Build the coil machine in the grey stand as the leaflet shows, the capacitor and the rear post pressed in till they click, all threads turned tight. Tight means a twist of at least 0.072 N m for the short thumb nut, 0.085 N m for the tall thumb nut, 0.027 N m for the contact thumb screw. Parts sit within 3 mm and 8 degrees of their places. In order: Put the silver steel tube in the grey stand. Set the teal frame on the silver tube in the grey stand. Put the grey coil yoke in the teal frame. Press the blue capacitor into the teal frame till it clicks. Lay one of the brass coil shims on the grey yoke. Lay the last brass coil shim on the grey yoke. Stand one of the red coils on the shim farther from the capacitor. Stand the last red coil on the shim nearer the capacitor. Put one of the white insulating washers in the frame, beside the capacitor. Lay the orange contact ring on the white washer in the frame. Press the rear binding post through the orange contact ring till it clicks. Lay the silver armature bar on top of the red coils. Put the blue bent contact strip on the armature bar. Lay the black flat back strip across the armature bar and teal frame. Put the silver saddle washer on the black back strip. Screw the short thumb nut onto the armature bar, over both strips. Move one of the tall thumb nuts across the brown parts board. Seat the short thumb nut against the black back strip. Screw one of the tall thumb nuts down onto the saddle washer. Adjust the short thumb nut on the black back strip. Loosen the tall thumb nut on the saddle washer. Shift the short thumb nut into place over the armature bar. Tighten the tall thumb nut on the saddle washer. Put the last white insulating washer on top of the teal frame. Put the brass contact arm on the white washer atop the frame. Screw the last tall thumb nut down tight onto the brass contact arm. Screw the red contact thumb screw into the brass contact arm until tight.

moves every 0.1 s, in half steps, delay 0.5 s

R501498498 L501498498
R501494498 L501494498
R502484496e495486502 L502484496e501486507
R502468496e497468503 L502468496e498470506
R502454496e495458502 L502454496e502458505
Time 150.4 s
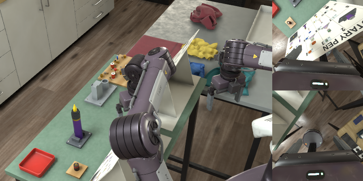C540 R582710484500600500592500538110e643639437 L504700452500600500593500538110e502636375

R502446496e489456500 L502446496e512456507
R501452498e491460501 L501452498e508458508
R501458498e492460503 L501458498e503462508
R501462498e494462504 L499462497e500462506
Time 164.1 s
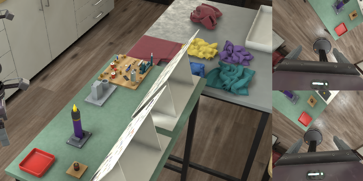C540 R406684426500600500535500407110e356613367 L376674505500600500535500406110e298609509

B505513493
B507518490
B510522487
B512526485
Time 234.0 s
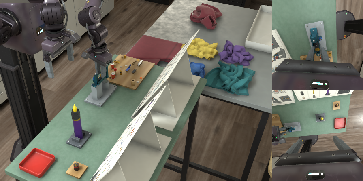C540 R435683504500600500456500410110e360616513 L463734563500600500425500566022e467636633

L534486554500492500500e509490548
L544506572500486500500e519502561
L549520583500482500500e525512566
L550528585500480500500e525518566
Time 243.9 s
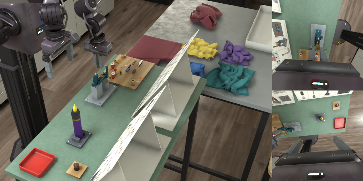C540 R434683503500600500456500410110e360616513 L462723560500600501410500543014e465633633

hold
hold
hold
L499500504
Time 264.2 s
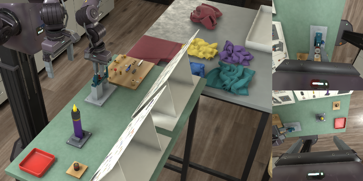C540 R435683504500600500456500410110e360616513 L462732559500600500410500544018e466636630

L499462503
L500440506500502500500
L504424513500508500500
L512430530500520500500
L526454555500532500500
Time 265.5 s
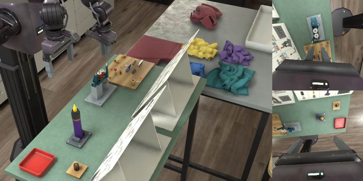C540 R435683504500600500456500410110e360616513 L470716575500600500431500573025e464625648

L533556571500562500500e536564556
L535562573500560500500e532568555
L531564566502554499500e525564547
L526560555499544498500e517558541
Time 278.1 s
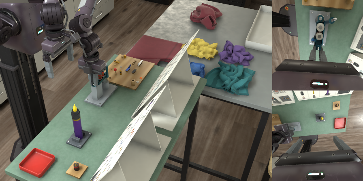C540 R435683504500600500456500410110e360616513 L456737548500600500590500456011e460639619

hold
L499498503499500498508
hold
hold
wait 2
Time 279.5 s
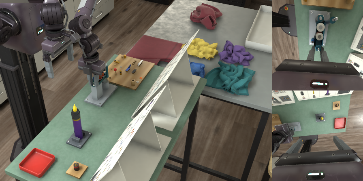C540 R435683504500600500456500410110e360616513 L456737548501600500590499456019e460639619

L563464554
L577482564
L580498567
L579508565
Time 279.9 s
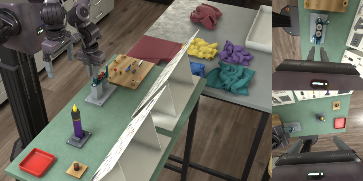C540 R435683504500600500456500410110e360616513 L456723548501600500590499456019e457632622

L577518564500500500500
L576528562
L574538561
L571548557
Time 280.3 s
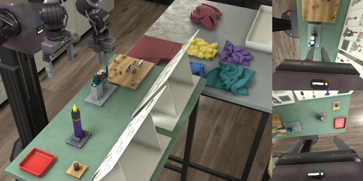C540 R435683504500600500456500410110e360616513 L469715558501600500590499456024e460627632

L566558555e534542523
L557568549e541558523
L549578541e541566516
L540582534500502500500e537570511
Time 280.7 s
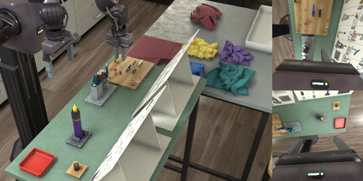C540 R435683504500600500456500410110e359616513 L485718570500600500590500456024e465629643

L524580524e528562502
L513572515
L506556506e513542494
L501540504e512540498
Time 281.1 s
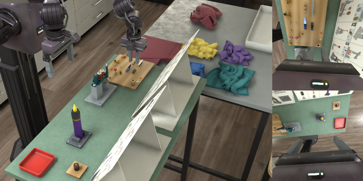C540 R435683504500600500456500410110e359616513 L502732583500600500590500456024e473637649

L499520504
hold
hold
hold
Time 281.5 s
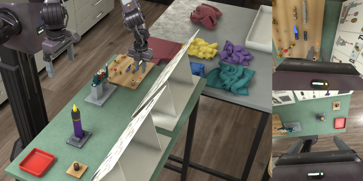C540 R435683504500600500456500410110e359616513 L509750589500600500590500456024e479650651

hold
hold
L496500499
hold
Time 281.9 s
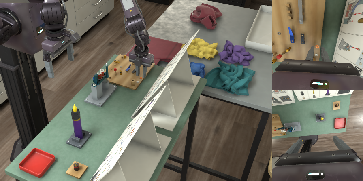C540 R435683504500600500456500410110e359616513 L509756589500600500590500456024e481655651

hold
L499500503
L497510503
L497522503
L497518503
L499510503
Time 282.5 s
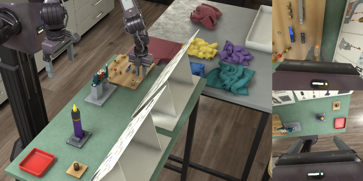C540 R435683504500600500456500410110e359616513 L509756589500600500590500456024e481655651

L499506503
L499506503
hold
hold
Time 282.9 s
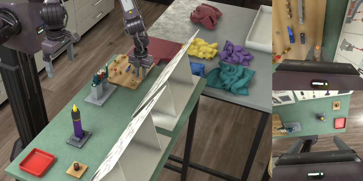C540 R435683504500600500456500410110e359616513 L509758589500600500590500456024e481656651

L499506503500498500493
hold
L499506503500500500500
hold
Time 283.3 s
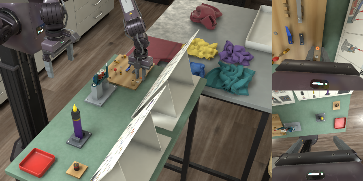C540 R435683504500600500456500410110e359616513 L509759589500600500590500456024e481657651

hold
hold
L499506503500500500497
hold
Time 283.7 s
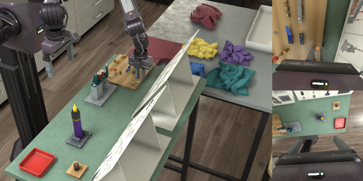C540 R435683504500600500456500410110e360616513 L509759589500600500590500456017e481657651

L499506503500500500497
hold
hold
hold
hold
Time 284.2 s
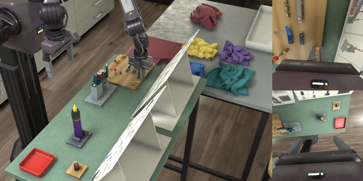C540 R435683504500600500456500410110e360616513 L509759589500600500590500456014e481657651

hold
L499500503
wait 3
L499498503
hold
hold
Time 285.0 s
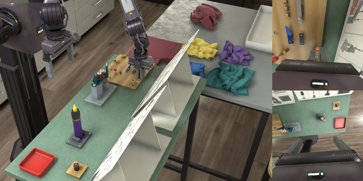C540 R435683504500600500456500410110e359616513 L509759589500600500590500456013e481657651

hold
L499500503500500500496
L497502503
L497506503
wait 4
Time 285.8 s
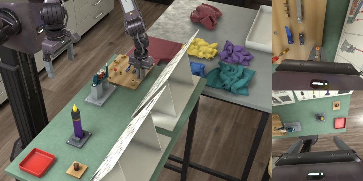C540 R435683504500600500456500410110e359616513 L509759589500600500590500456013e481657651

L497504503
L497498503
L499482503
L498456501
L491430497
L483412493
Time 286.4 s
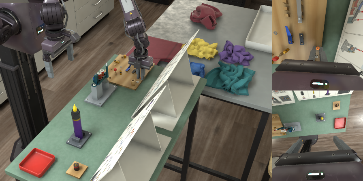C540 R435683504500600500456500410110e359616513 L509759589500600500590500456012e481657651

L474406485
L465410475
L454418468e478456476
L446426461e471448467
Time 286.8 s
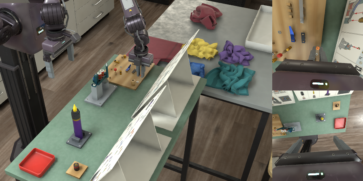C540 R435683504500600500456500410110e359616513 L508753589500600500590500456012e481655652

L438436455e467452462
L432446450e463456457
L429456447e467468454
L426466444
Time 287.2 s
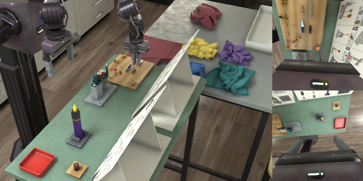C540 R435683504500600500456500410110e359616513 L502733584500600500590500456012e477645652

L421476443e469482447
L421484441e464482444
L421496441
L421506443
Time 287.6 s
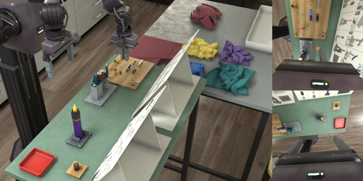C540 R435683504500600500456500410110e359616513 L488720573500600500590500456012e470634646

L430518451
L443532459
L464542473
L482546491
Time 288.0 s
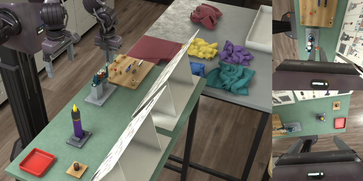C540 R435683504500600500456500410110e359616513 L471715559500600500590500456012e463629635

L494540500
L499528504
L499514504
hold
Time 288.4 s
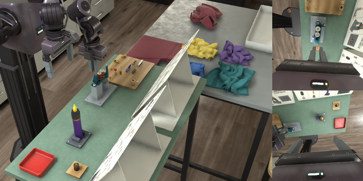C540 R435683504500600500456500410110e360616513 L457721548500600500590500456012e458632623

hold
hold
hold
L499504503
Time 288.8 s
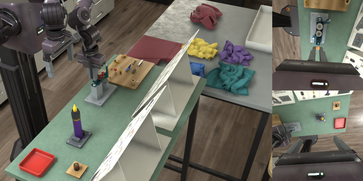C540 R435683504500600500456500410110e360616513 L456729547500600500590500456012e460637620

L499508503
L499510504
L499510504
L499510503
L499510503
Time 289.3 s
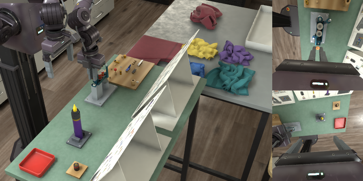C540 R435683504500600500456500410110e360616513 L456729547500600500590500456012e460637620

L499510504
L499510504
L499508503
L499506503
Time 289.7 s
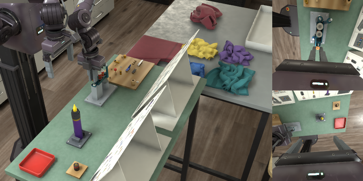C540 R435683504500600500456500410110e360616513 L456731547500600500590500456012e460638620

L499506503
L499506503
L499506504
L499506504
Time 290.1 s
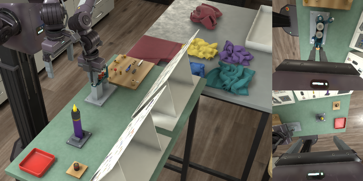C540 R435683504500600500456500410110e360616513 L456734547500600500590500456012e461639619

L499510503
L498508501
L499506503
L499502503
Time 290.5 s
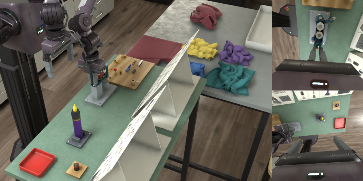C540 R435683504500600500456500410110e360616513 L456735547500600500590500456012e461640619

hold
hold
L499500503499500498508
hold
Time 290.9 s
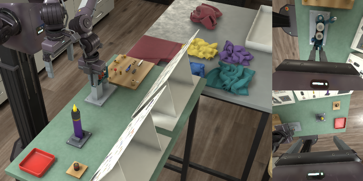C540 R435683504500600500456500410110e360616513 L456737548500600500590500456012e461641618

L499500503500500500500
hold
L499498503
L499484503
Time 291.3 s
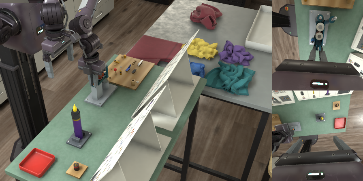C540 R435683504500600500456500410110e360616513 L456737547500600500590500456012e461641618

L499462504
L499442504
L499432504
L504434513500502500500
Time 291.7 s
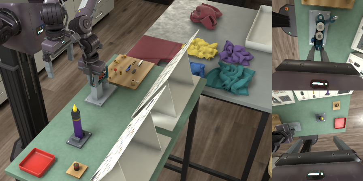C540 R435683504500600500456500410110e360616513 L456737547500600500590500456020e461641618

L514444531500504500500
L528458554500508500500
L539468576500514500500
L545478591500518500500
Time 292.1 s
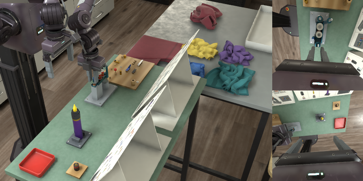C540 R435683504500600500456500410110e359616513 L456730547500600500590500456020e460637620

L548490594501522502500e517482581
L548502594503524501500
L545514591502526499500
L544530587500526500500
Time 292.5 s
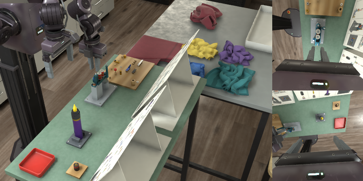C540 R435683504500600501456500410110e360616513 L459718553501600500588499453020e460630628

L543546583500526500500
L537562572500524500500
L529576558500522500500
L520580542500518500500
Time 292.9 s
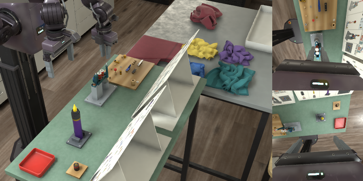C540 R435683504500600500456500410110e360616513 L470715573500600500579500439020e465626647

L510576526500514500500e528542502
L504564513502510499500e528544495
L502550506
L499530503499502498500
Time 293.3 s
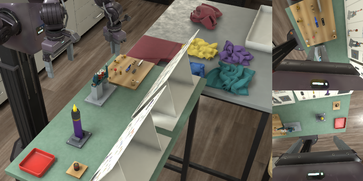C540 R435683504500600500456500410110e359616513 L479726591500600500566500425020e469630662

L499510503
hold
hold
L498500501
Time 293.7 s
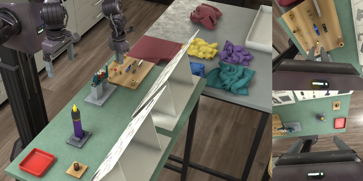C540 R435683504500600500456500410110e359616513 L483741597500600500557500418020e474639664

L498514501e510520497
L498528501e516534499
L499534503e515534493
L498534501
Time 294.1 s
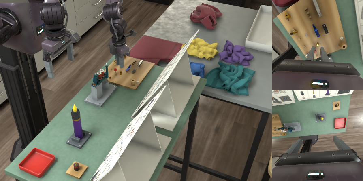C540 R435683504500600500456500410110e359616513 L483747597500600500556500417020e476641663

L496530501
L498524501
L499512503
L499502503
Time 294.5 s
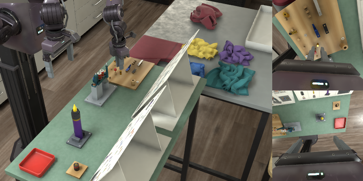C540 R435683504500600500456500410110e359616513 L483750597500600500556500417020e477645663

hold
L499500503500500500488
hold
hold
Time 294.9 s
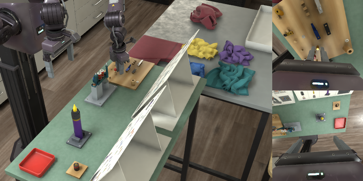C540 R435683504500600500456500410110e359616513 L483757597500600500556500417020e479649661

hold
hold
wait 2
L498498501500500500497
hold
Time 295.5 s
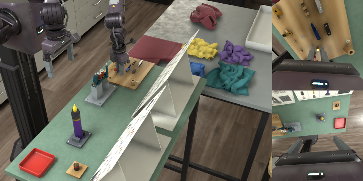C540 R435683504500600500456500410110e359616513 L483757597500600500556500417020e479649661

L499498503
hold
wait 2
L498476501498500501495
L498448501
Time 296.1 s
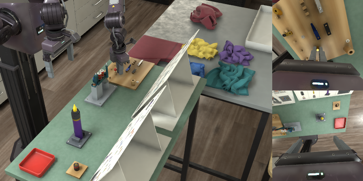C540 R435683504500600500456500410110e359616513 L483757597500600500556500417009e479649661

L498424501500498500500
L495408497502496499500
L490400488500490500500
L484400476500484500500
L477408459501480502500e478458469
L468420445501476502500e476458449
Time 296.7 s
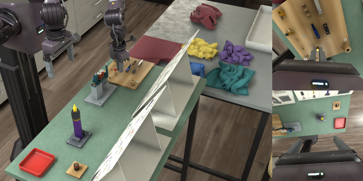C540 R435683504500600500456500410110e359616513 L483754597500600499556499417009e478647663

L459436431500474500500e471458434
L454452422500474500500e472468423
L452468414500474500500e474482416
L451480411500474500500e466486412
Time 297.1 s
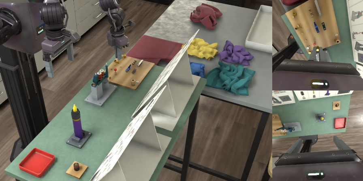C540 R435683504500600500456500410110e359616513 L482733595500600499561499420009e474638665

L449494411499476498500e465494410
L450506413497478499500e472510412
L454518422498484501500
L463528434498488501500
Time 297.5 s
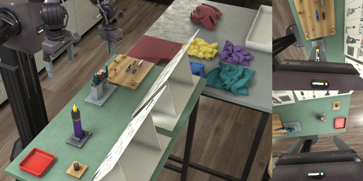C540 R435683504500600500456500410110e360616513 L473716579500600500576500435009e467628652

L474538458498492501500
L485542480
L494538495
L499530503
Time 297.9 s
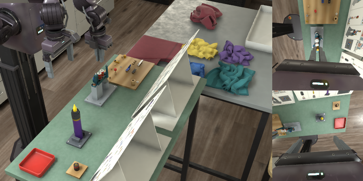C540 R435683504500600500456500410110e359616513 L462714559500600501587500450009e460627633

L499516504499500498500
hold
hold
hold
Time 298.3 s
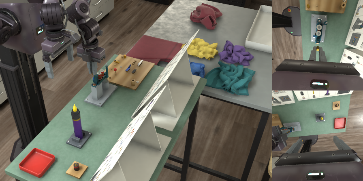C540 R435683504500600500456500410110e360615513 L456722548500600500590501456009e458633622

hold
hold
L501498504
hold
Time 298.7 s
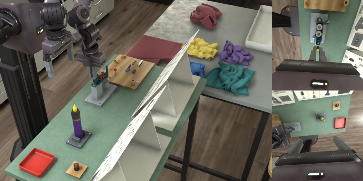C540 R435683504500600500456500410110e360616513 L456727548500600500590500456009e459635621

L499498504
hold
hold
L499500503
L499504503
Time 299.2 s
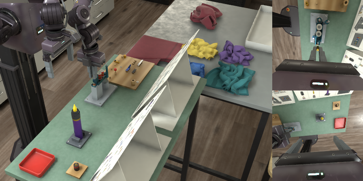C540 R435683504500600500456500410110e360616513 L456727548500600500590500456009e459635621

L499508504
L499510504
L499510503
L497510503
L499510504
L499510504
